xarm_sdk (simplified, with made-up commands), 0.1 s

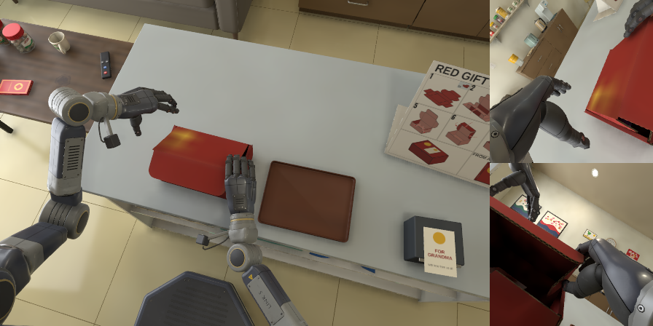R 510 -100 130, 82 27 -50, 47 17 86, 35, tips 14 26 125, 21 79 126, 4 71 126, -12 69 122, -28 71 109. L 572 132 185, 14 -4 -99, -74 66 -13, 96, tips 15 12 123, 21 -106 124, 4 -106 125, -12 -107 122, -28 -104 102. Base. Camera 202 -251 952, 37 14 -92, 26 -96 -4
right.set_servo_cartesian([509.9, -100.4, 130.3, 120.1, 0.5, 108.7])
right.set_gripper_position(306)
right.move_thumb(13.8, 25.6, 124.5)
right.move_index(21.0, 79.5, 125.6)
right.move_middle(3.9, 70.8, 125.6)
right.move_ring(-12.1, 69.0, 121.9)
right.move_little(-27.5, 70.8, 109.1)
left.set_servo_cartesian([572.2, 131.9, 185.3, -172.5, 3.7, -131.5])
left.set_gripper_position(850)
left.move_thumb(15.3, 12.3, 122.8)
left.move_index(21.0, -106.0, 124.1)
left.move_middle(3.9, -106.2, 125.4)
left.move_ring(-12.4, -106.6, 121.5)
left.move_little(-28.2, -104.2, 102.3)
base.move(0.0, 0.0, 0.0)

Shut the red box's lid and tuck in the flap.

right.set_servo_cartesian([510.1, -100.3, 129.8, 120.1, 0.4, 108.7])
right.set_gripper_position(286)
right.move_thumb(15.4, 26.1, 124.6)
right.move_index(21.0, 79.7, 125.6)
right.move_middle(3.9, 67.9, 124.9)
right.move_ring(-12.2, 68.9, 121.9)
right.move_little(-27.5, 70.7, 109.1)
left.set_servo_cartesian([579.5, 120.7, 182.5, -181.7, 4.0, -133.2])
left.move_thumb(15.7, 13.2, 122.6)
left.move_index(21.0, -105.8, 123.9)
left.move_middle(4.0, -105.4, 125.3)
left.move_ring(-12.4, -106.4, 121.6)
left.move_little(-28.0, -103.9, 102.4)
base.move(-0.1, 0.0, 0.0)
